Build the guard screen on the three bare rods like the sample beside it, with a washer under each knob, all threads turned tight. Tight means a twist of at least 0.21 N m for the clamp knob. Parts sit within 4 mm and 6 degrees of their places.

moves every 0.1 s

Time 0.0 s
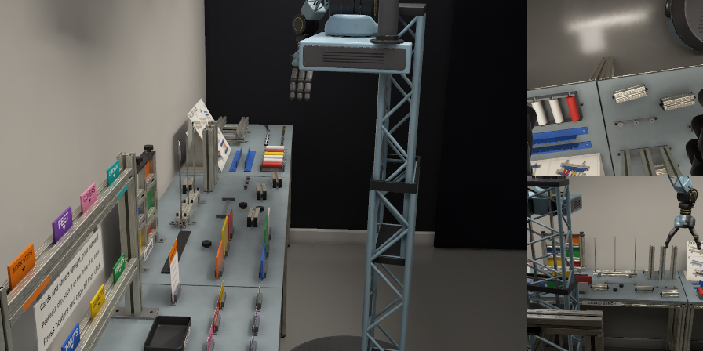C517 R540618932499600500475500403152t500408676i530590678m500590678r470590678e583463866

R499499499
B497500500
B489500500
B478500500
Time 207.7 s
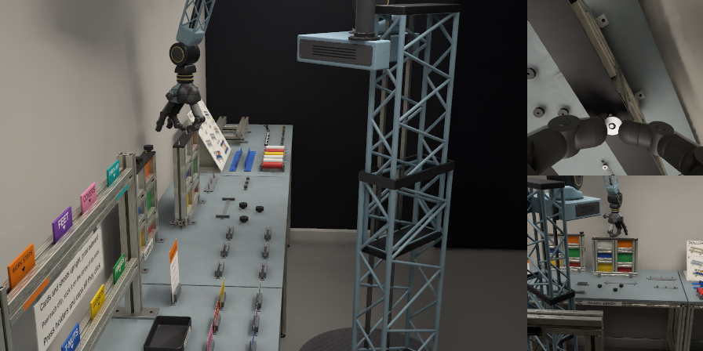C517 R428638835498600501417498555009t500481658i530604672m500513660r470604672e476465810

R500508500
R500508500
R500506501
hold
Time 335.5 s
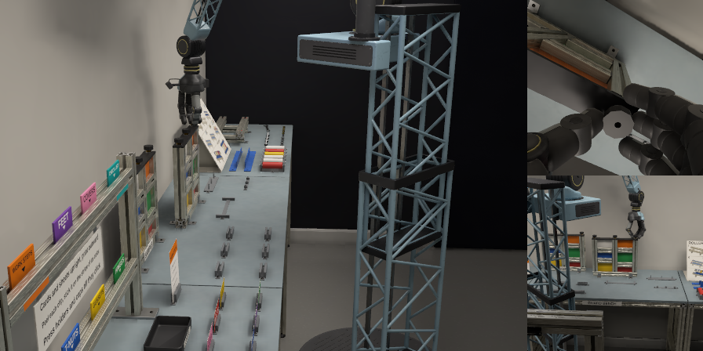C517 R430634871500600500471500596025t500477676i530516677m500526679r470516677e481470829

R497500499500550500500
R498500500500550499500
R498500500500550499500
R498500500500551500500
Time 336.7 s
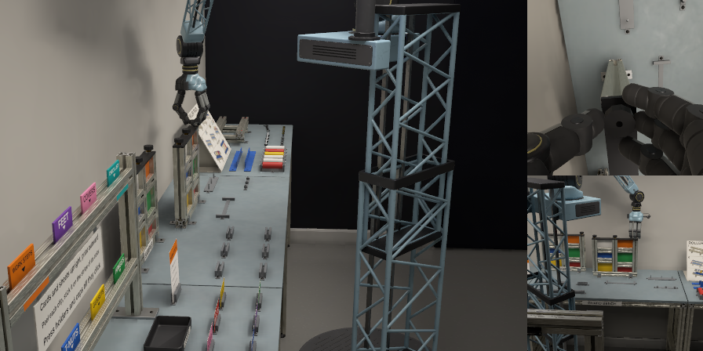C517 R429634872500600500597500477026t500478676i530515677m500528680r470516677e468482803

R501501500500507500500t500499500i500502500
R501500500t500499500m500500499r500502500
Rt500498500i500503500m500502500r500503500
Rt500494499i500507500m500505499r500508500
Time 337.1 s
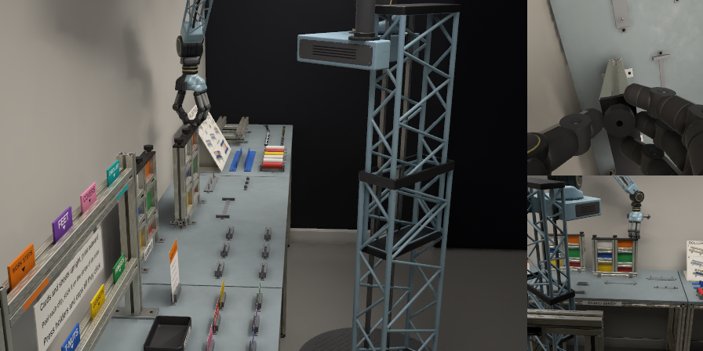C517 R429635872500600500596500471029t500477676i530518677m500529679r470517677e467482802

Rt500492500i500511501m500506499r500511501
Rm500502499
Ri500506501m500499500r500506501
R501500500500497501500m500497500
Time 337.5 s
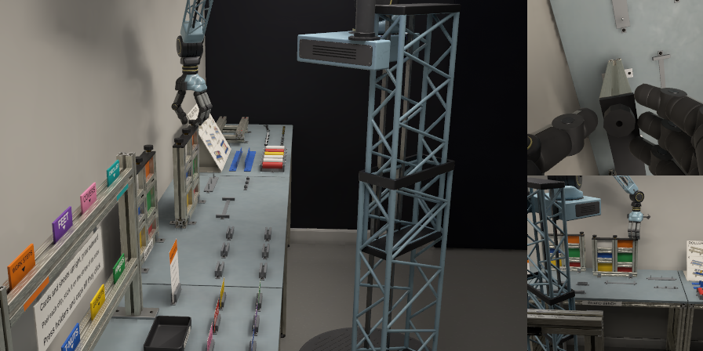C517 R429635872500600500596500471040t500470675i530528678m500533678r470528678e467482802

R501500500500481501500i500502500m500497499
R501500500500464500500
R501499501500455500500m500498500e507491515
R501500500500452500500
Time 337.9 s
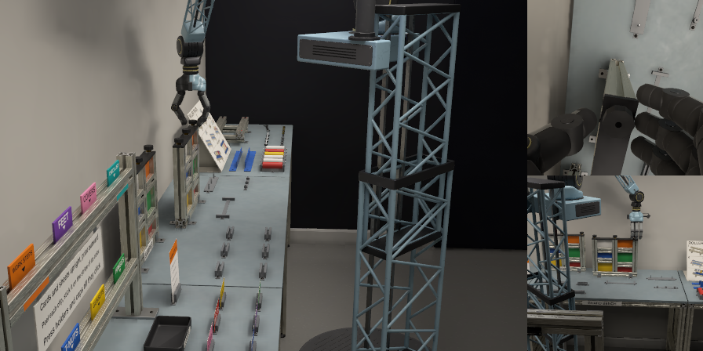C517 R430635872500600500599500515037t500469676i530529678m500530678r470529678e470479807

R501500499500451500500
R501499500499450500500
R501499500499450500500
R500499501500450500500
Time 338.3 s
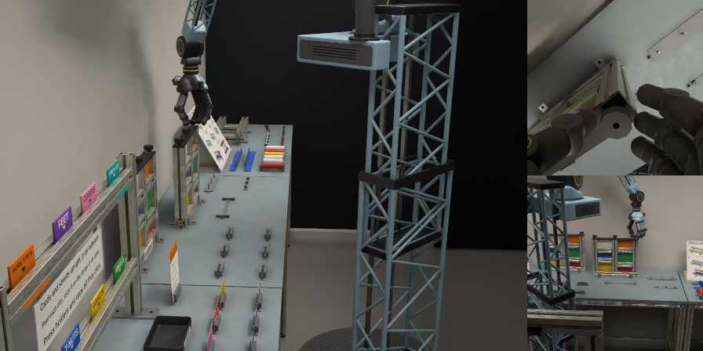C517 R430635872500600500563500578037t500469676i530530678m500529678r470529678e474475816

R500500500500450500500
R501500500499450500500
R500499500499450501500
R500499500499449501500
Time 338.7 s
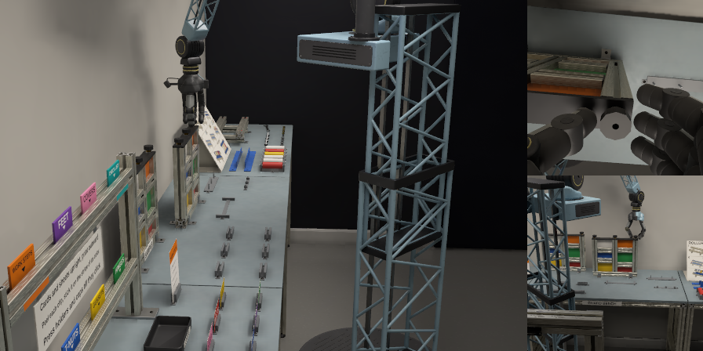C517 R430635872500600500493500600037t500469676i530530678m500529678r470529678e479471825

R500500500500449500500
R500500500500450500500
R500500500499450500500
R501500501499450500500
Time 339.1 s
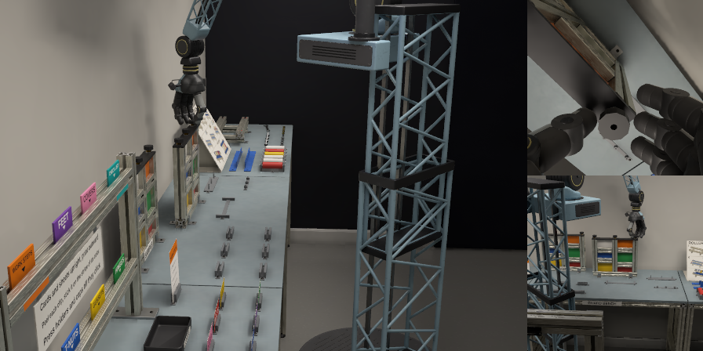C517 R429634871500600500426500567037t500469676i530530678m500529678r470529678e484470835

R501500501500450500500
R500499499500450500500
R500499499500450500500
R500500500499450500500
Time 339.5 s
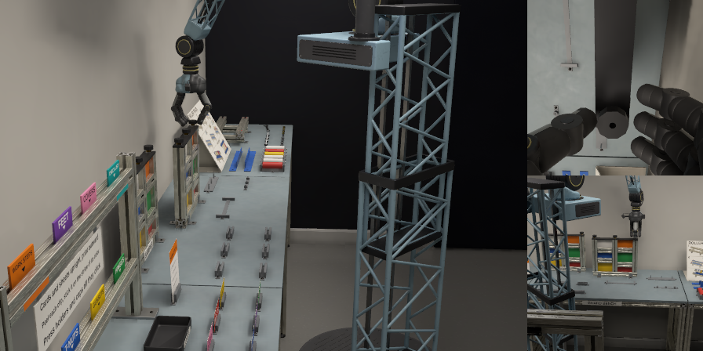C517 R429634871500600501400500499037t500469676i530530678m500529678r470529678e490470844

R501500501499450500500
R501500501500450500500
R501500499500450500500
R500500499500450500500
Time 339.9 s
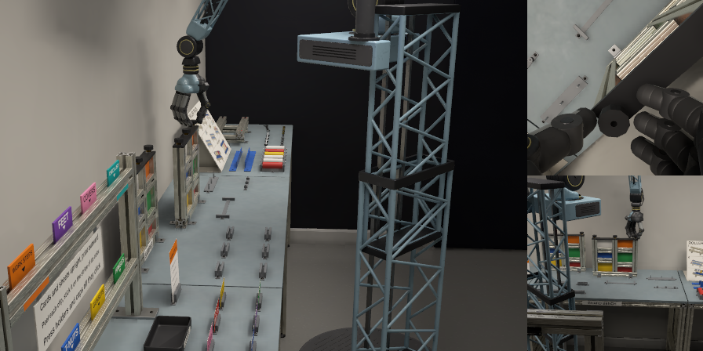C517 R430634871500600500428500431037t500469676i530530678m500529678r470529678e496472853

R500500500499450500500
R500500501499449500500
R500500501500449500500
R501500500500450500500
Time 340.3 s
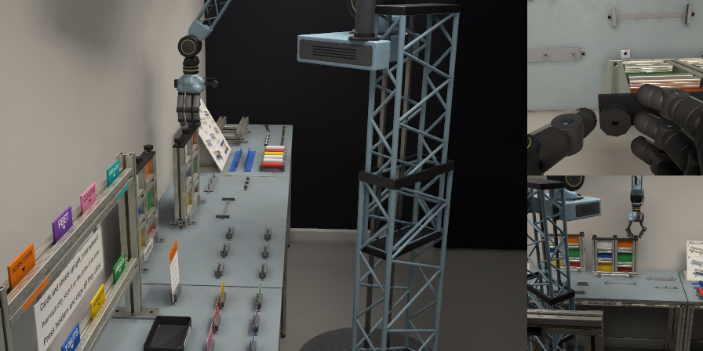C517 R430634871500600500495500400037t500469676i530530678m500529678r470529678e502475862

R500500499500451500500
R501500500500452500500m500499500
R500500500499460500500t500503500i500497500m500496500r500497500
R499500502500471500500t500507500i500493500m500492500r500493500
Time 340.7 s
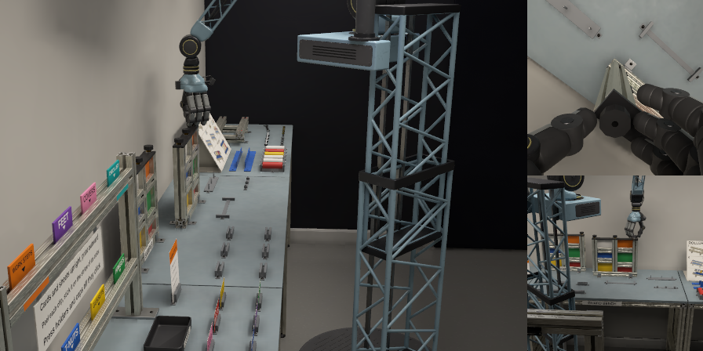C517 R430634871500600500560500420035t500470676i530529678m500528678r470528678e508479869

R498500502500484500500t500510500i500490500m500490500r500490500
R499500500500494500500t500500501i500501500m500499499r500501500
Rt500500499i500502500m500498499r500502500
Rt500503498i500502499m500496498r500502499
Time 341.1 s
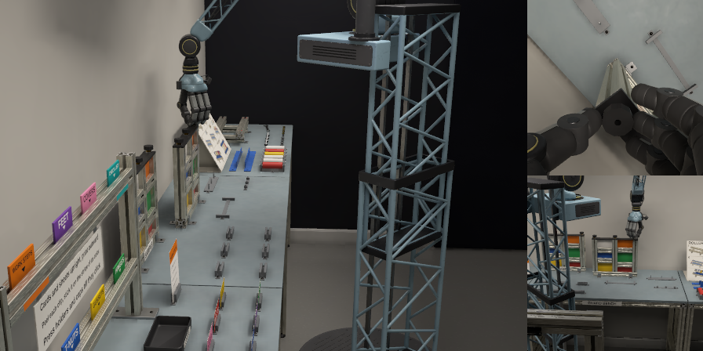C517 R429634871500600500571500430030t500474676i530525678m500527679r470524678e509481871

Rt500506497i500498499m500494498r500498499
hold
R500500501500512500500t500506498i500496499m500492498r500496499
R501500501500531500500
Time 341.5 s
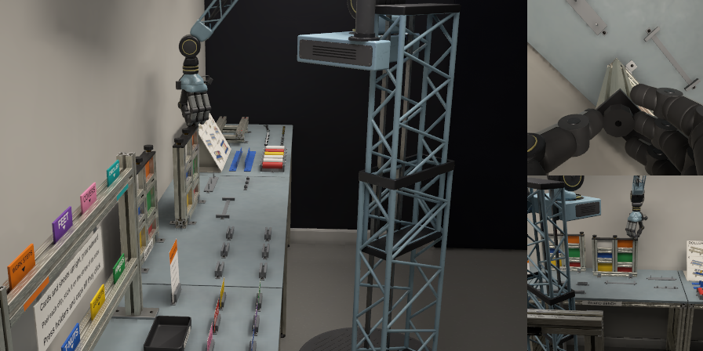C517 R429634872500600500561500421026t500477674i530522677m500527678r470522677e508480870

R501500500500545500500
R501500500500550500500t500505499m500491498
R501499500501550500500
R501500499501550500500
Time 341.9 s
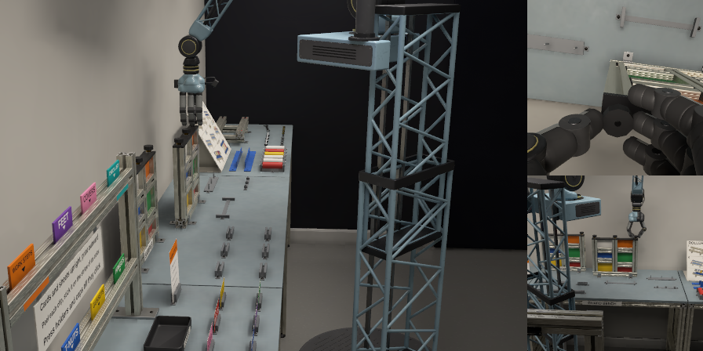C517 R430634872500600500493500400025t500477674i530521676m500526678r470520676e503476863

R501500499500550500500i500499500r500499500
R501500499500550500500t500506498
R501500499500550500500
R500500499500551500500t500507498
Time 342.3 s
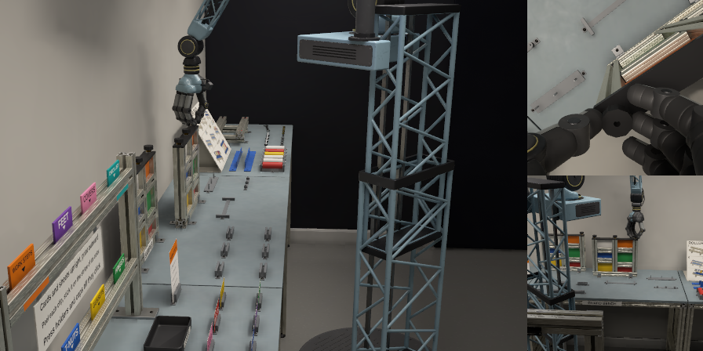C517 R430634872500600500427500432025t500477675i530520676m500525678r470519676e497472854

R500500498500551500500
R500500498500550500500
R500500498500550500500
R499500498500550500500m500492498
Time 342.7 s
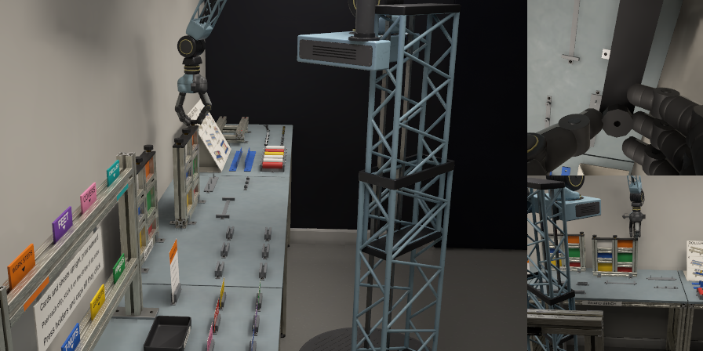C517 R431634872500600500400500501025t500477675i530520676m500525678r470519676e491470846

R499500498501550500500
R499500498501550499500
R498500498500550500500
R498500498500550500500i500499500r500499500
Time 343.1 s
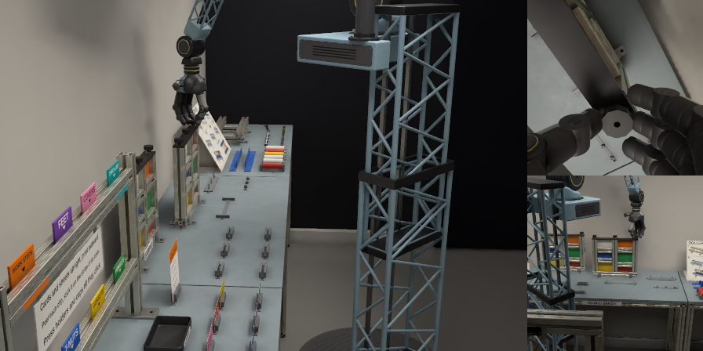C517 R431634871500600500427500569025t500477675i530520676m500525679r470519676e485470836

R498500498500550500500
R498500498500550500500
R498500499500550500500
R498500499500550500500
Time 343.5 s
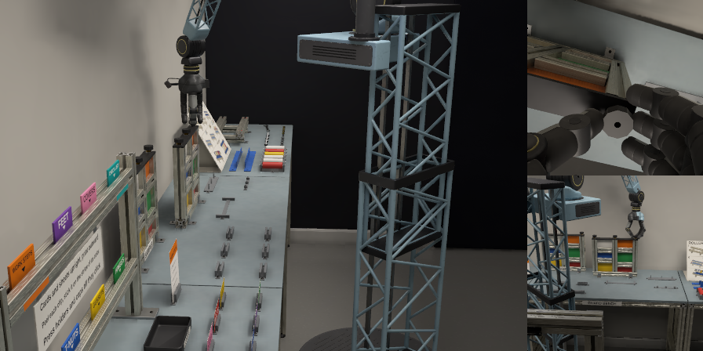C517 R430634871500600500493500600025t500477675i530519676m500526679r470519676e480471827

R498500499500550500500
R498501500500550499500m500490497
R498500500500550499500
R498500500501550500500
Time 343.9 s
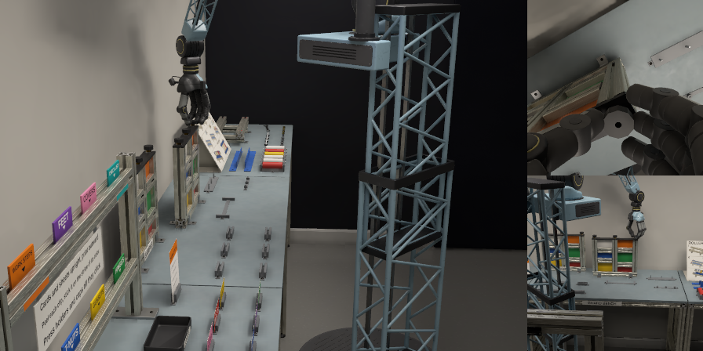C517 R430634871500600500563500578025t500478675i530519676m500526679r470518676e475474818

R499501500501550500500
R499501500500550500500m500489497e488512475
R499501500500549500500
R500501500500549499500m500488497
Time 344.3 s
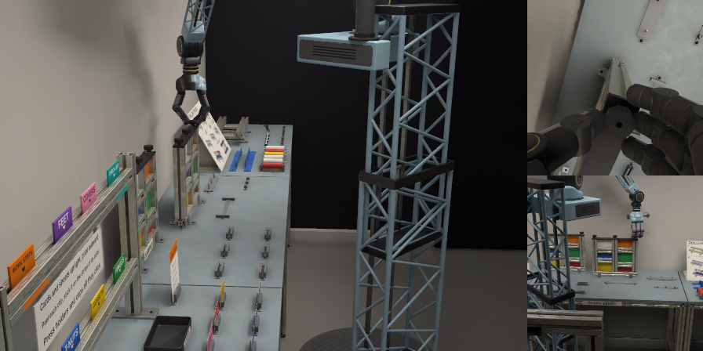C517 R429634872500600500599500515025t500478674i530519676m500527679r470518676e470478808

R500500500500544499500t500503499m500493498
R500501500500534500500t500501500m500499500
R500501499500521500500t500499500i500501500m500501500r500501500
R500500499500509500500
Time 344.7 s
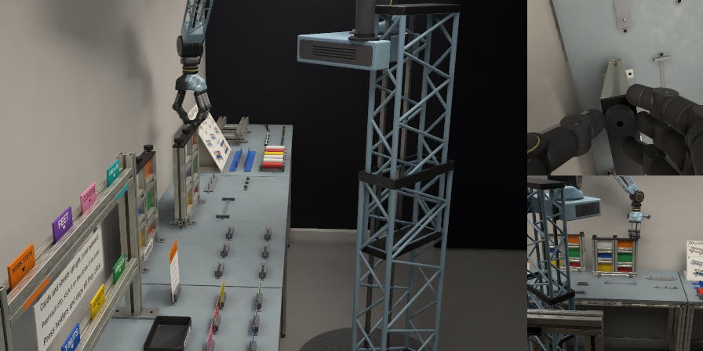C517 R429634872500600500596500471028t500478675i530519676m500529679r470519676e468482802

R501501499500502500500t500498500i500502500r500502500
Rt500498500i500502500m500500499r500502500
R501500500t500495500i500505500m500504499r500505500
Rt500493501i500506501r500507501
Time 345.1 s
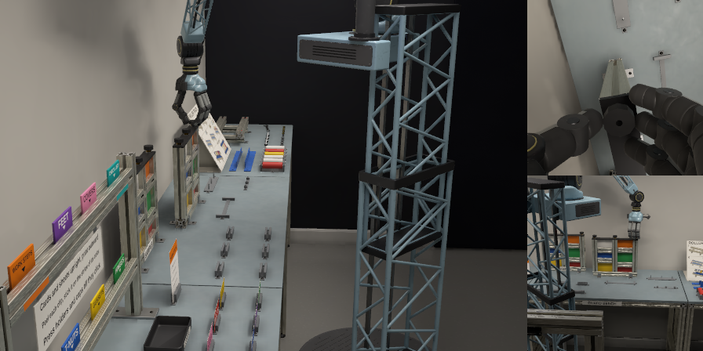C517 R429635872500600500596500471033t500475675i530523676m500531678r470522676e468482802

Ri500506502m500502500r500507502
R500500500500498500500t500495501i500505502m500499500
R501500500500483500500i500503501m500497500r500503501
R501500500500465500500i500502500r500502500
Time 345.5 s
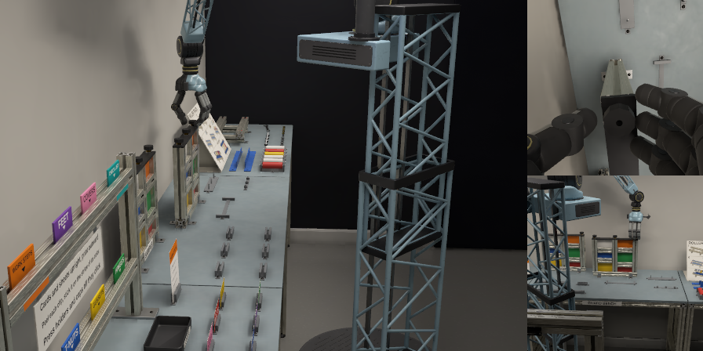C517 R429635872500600500599500488038t500469676i530528678m500530678r470528678e468481803

R502499501500455500500
R502500500499453500500
R501500500499452500500
R500499500500450500500
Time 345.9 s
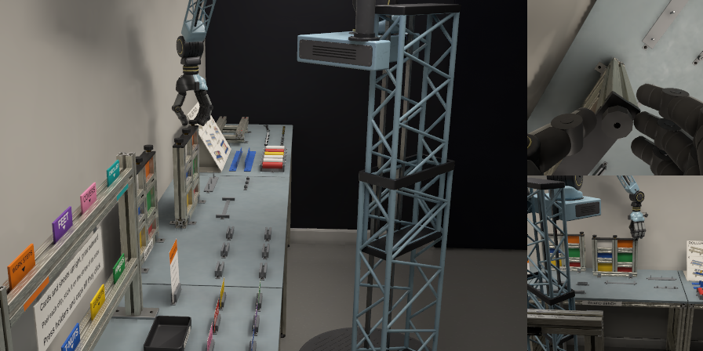C517 R430635872500600500583500555037t500469676i530529678m500529678r470529678e472477811

R501499500500449500500e510490519
R501499500499450501500
R501500500499450500500
R500500501500450500500
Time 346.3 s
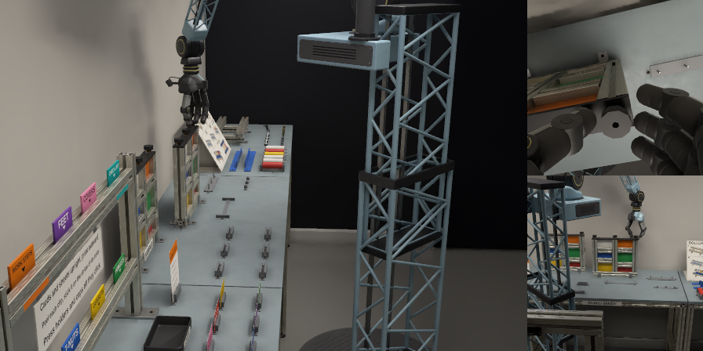C517 R430635872500600500523500597037t500469676i530529678m500529678r470529678e476473820

R499500500500450500500
R500499499499449500500
R501499500499449500500
R501499501499450500500
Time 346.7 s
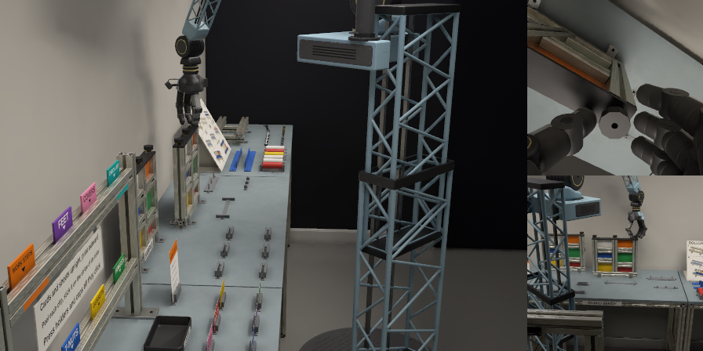C517 R430634872500600500450500586037t500469676i530529678m500529678r470529678e481471830

R500500500499450500500
R500500500500450500500
R501500500500450500500
R501500500499450500500
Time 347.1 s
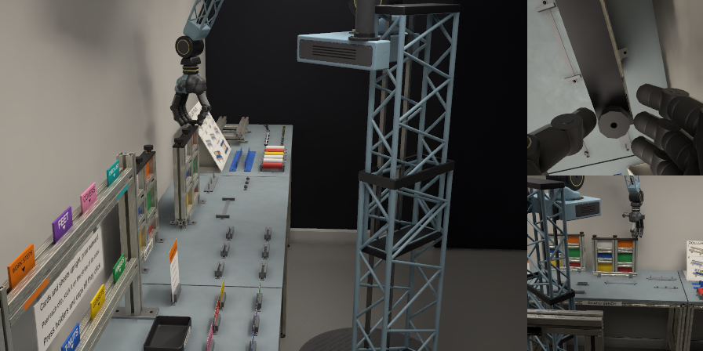C517 R430634871500600501404500529037t500469676i530529678m500529678r470529678e486470839

R500500500499450500500
R500500500499450500500
R500500500499450500500
R501500500500450500500
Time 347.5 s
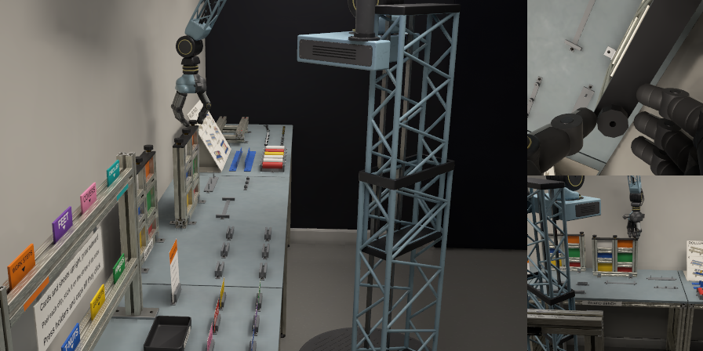C517 R430634871500600500410500455037t500469676i530529678m500529678r470529678e492471848

R501500500500450500500
R500500500499450500500
R500499500499450500500
R501500501500450500500
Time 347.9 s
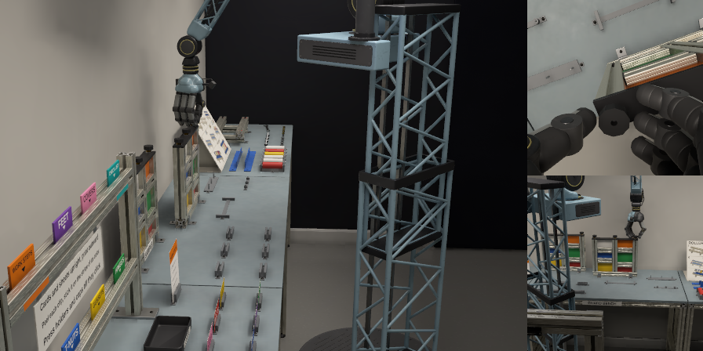C517 R430634871500600500465500406037t500469676i530529678m500529678r470529678e498473857

R501500500500449500500
R500500499499449500500
R500500500499451500500
R500500501500452500500
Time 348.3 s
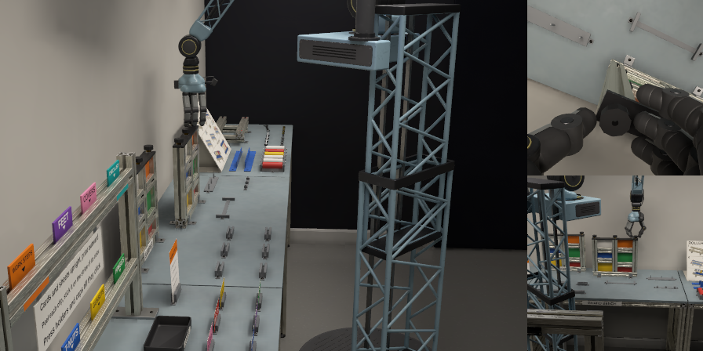C517 R430634871500600500538500408037t500469676i530529678m500529678r470529678e505477866

R500500500500458500500t500503500i500497500m500496500r500497500
R499500501500470500500t500507500i500493500m500492500r500493500
R499500502500483500500t500510500i500490500m500490500r500490500
R499500501t500511500i500489500m500497500r500489500
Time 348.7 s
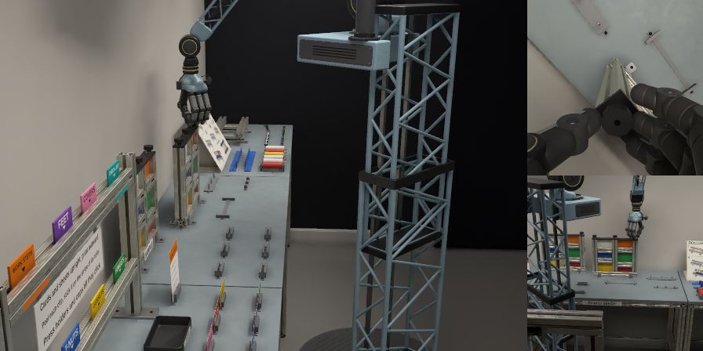C517 R429634871500600500571500429027t500475676i530522678m500526679r470522678e508480870

R499500501500499500500t500504498i500499499m500495498r500499499
Rt500514493i500496497m500488495r500497497
Rt500523488i500492495m500481493r500492495
R501500500500511500500t500525488i500490496m500480493r500490496
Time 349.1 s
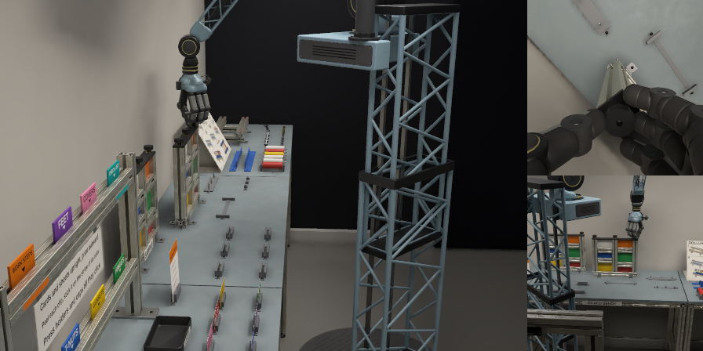C517 R429634872500600500569500428024t500479674i530514674m500527678r470514674e508481870

R502499500500529501500t500521491i500493498m500479494r500493498
R502499499500543501500
R502499498500549500500t500522490i500497500m500476493r500497500
R502499498501550500500t500524489i500497499m500475492
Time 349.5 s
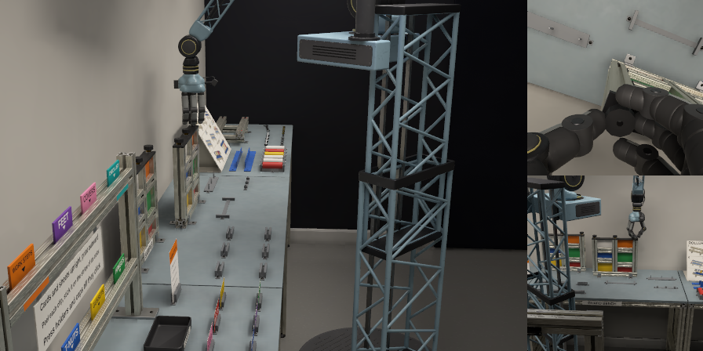C517 R429634872500600499515499401024t500480674i530509673m500527679r470509673e505478866

R502499498501551500500t500525488i500497499m500474492r500496499
R502499497501553500500i500497499
R501499497501553500500i500498500
R500499496501553500500
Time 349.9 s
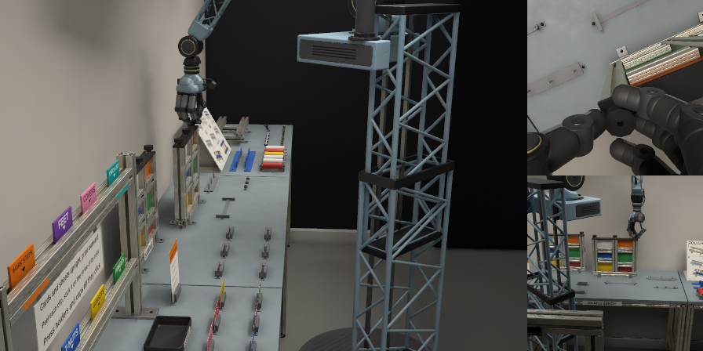C517 R430635872500600500442500418023t500480674i530506673m500527679r470506672e499473857

R499499496501553500500
R499499496501553500500
R498499496501553500500
R497499497501553500500
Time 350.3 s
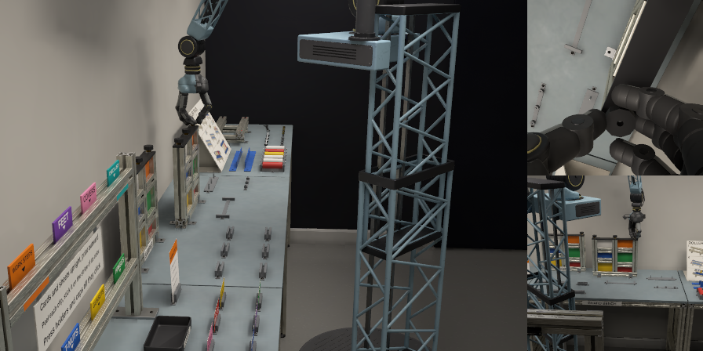C517 R431635872500600500402500482023t500480674i530505673m500527679r470506672e493470848

R497499497500553500500
R496499497500553500500
R496499498501553499500t500525489m500473491
R495499498501553499500
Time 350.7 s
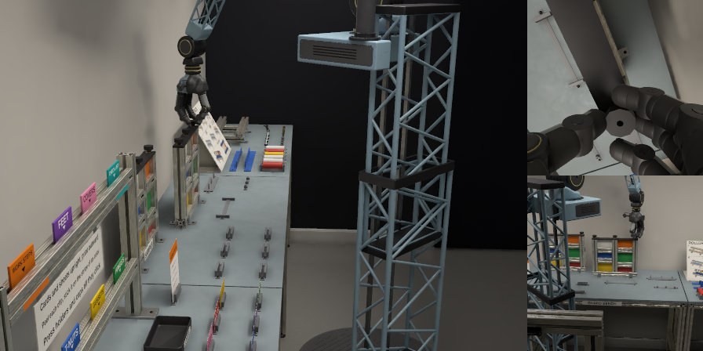C517 R431635871500600500417500556023t500480674i530505673m500527679r470506672e487469839

R495499499500553500500
R495499500500553500500
R496500500500553500500
R495500500501553499500
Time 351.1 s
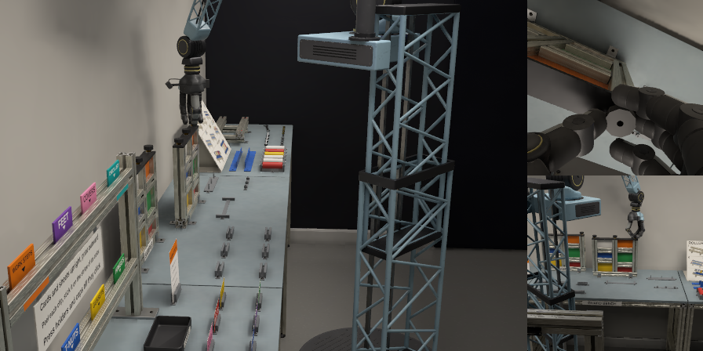C517 R431635871500600500480500598023t500481674i530505673m500527679r470506672e481470829

R496500501500553499500
R496500502500553500500t500525488i500499500m500471491r500499500
R497500503500553500500
R498500503500552500500e486511474
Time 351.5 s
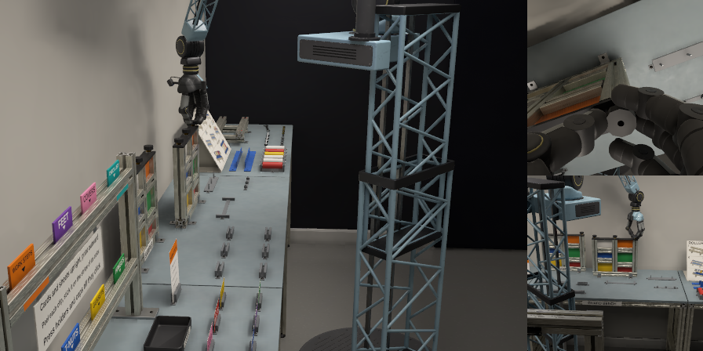C517 R430635871500600500554500584023t500481674i530505673m500528679r470505672e475473819

R498500503500552500500
R499500502500549500500
R500500503500541500500t500524489i500499500m500469489r500499500
R501500502500531500500
